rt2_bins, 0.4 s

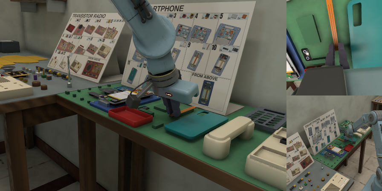R 572 -256 23, 42 0 -91, 0 -100 0, 10. Camera 104 -597 222, 70 66 -28, 69 -72 4

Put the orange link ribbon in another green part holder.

0 128 128 128 128 128 128 166
